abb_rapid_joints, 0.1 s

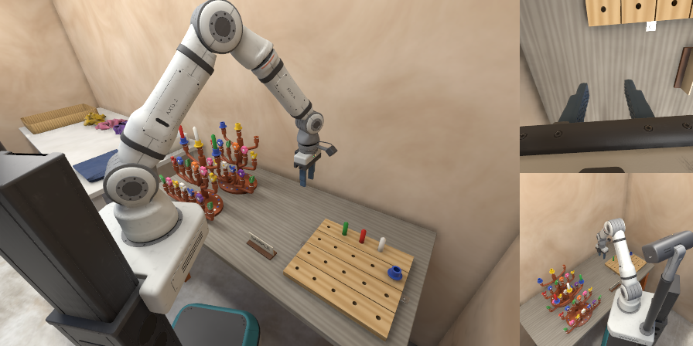R joints 54 37 105 0 38 64, 374 -426 183, 1 0 -100, -88 47 -1, 46. Torso joints 594. Base. Camera -350 -426 667, 82 20 -53, 19 -98 -8
MoveAbsJ [53.7,36.9,105.2,0.5,37.5,64.0], vmax, fine, tool0;
g_MoveTo 46.0;
Set_torso [593.5];
Set_base [0.0,0.0,0.0];

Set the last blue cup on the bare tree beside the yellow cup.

MoveAbsJ [59.1,39.8,102.5,0.1,37.2,59.0], vmax, fine, tool0;
